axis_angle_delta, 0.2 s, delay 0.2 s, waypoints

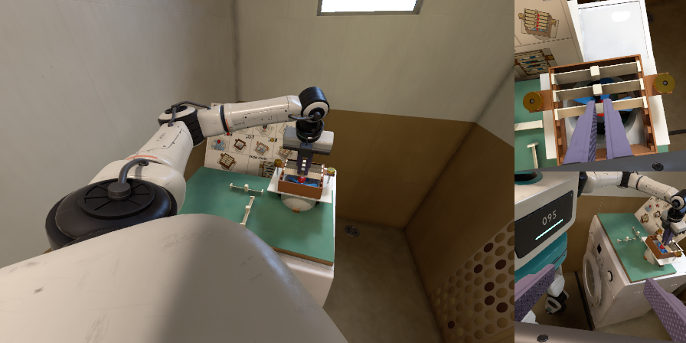R 335 -118 442, -26 77 -58, 92 38 8, 128. L 494 489 152, 24 25 -94, 72 -70 0, 11. Base. Head 63 36. Camera 110 78 536, 37 72 -58, 89 -46 0

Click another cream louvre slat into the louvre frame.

right position: 0.0 0.0 0.0
left position: 0.0 0.0 0.2; rotation: -0.47 0.86 0.19 1.1; gripper: 2.8
base: 0.0 0.0 0.0
